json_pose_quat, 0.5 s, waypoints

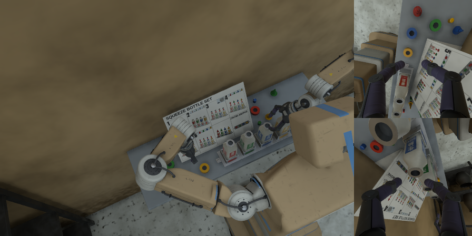R 320 -66 999, 25 43 -87, -87 50 0, 45, tips 0 -31 146, 0 31 147. L 329 343 1016, -1 -1 -100, 96 26 -1, 33, tips 0 25 146, 0 -24 147. Base. Camera -113 416 2286, 45 -7 -89, -40 -91 -13
{"right": {"position": [0.320, -0.066, 0.999], "rotation": [0.220, -0.483, 0.838, 0.127], "gripper": 0.045, "thumb": [0.000, -0.031, 0.146], "index": [0.000, 0.031, 0.147]}, "left": {"position": [0.329, 0.343, 1.016], "rotation": [0.000, -0.607, -0.795, 0.006], "gripper": 0.033, "thumb": [0.000, 0.025, 0.146], "index": [0.000, -0.024, 0.147]}, "base": [0.000, 0.000, 0.000]}

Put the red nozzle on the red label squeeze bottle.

{"right": {"position": [0.331, -0.262, 1.053], "rotation": [0.027, -0.500, 0.866, 0.016], "gripper": 0.044, "thumb": [0.000, -0.030, 0.146]}, "left": {"position": [0.317, 0.470, 0.863], "rotation": [-0.002, -0.607, -0.795, 0.001], "gripper": 0.031, "thumb": [0.000, 0.024, 0.146], "index": [0.000, -0.023, 0.147]}}
